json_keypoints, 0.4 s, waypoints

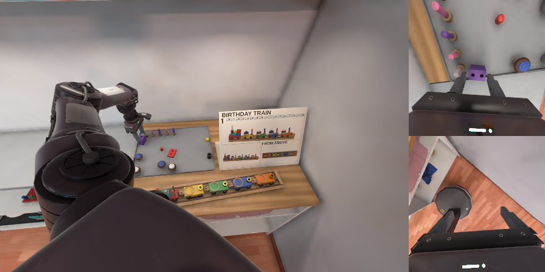R 264 -360 272, 0 0 -100, 0 -100 0, 110. L 303 722 64, 0 0 -100, -82 -57 0, 48. Base. Head 42 48. Camera 111 55 719, 49 45 -74, 67 -74 0
{"right": {"points": [264.3, -359.9, 392.4, 263.8, -294.8, 272.4, 263.9, -424.8, 272.4]}, "left": {"points": [303.0, 721.7, 184.2, 275.2, 702.1, 64.1, 331.7, 740.9, 64.2]}, "base": [0.0, 0.0, 0.000], "head": [0.740, 0.838]}

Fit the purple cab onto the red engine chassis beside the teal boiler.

{"right": {"points": [264.5, -360.1, 392.4, 263.9, -294.8, 272.5, 264.1, -424.8, 272.3]}, "left": {"points": [300.9, 723.0, 155.5, 273.0, 703.4, 35.4, 329.5, 742.2, 35.5]}, "base": [0.0, -0.1, 0.000]}
